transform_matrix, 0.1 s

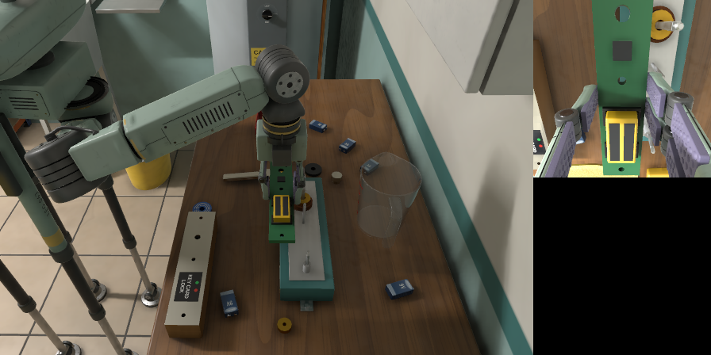R 693 -187 151, 1 -1 -100, 100 9 1, 45. Base. Camera 730 -742 702, -9 73 -68, 99 10 -2
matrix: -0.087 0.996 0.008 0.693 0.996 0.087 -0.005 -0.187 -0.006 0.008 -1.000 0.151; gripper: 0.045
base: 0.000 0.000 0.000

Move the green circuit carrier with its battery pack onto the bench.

matrix: -0.088 0.996 0.002 0.662 0.996 0.088 0.000 -0.185 0.000 0.002 -1.000 0.109; gripper: 0.036
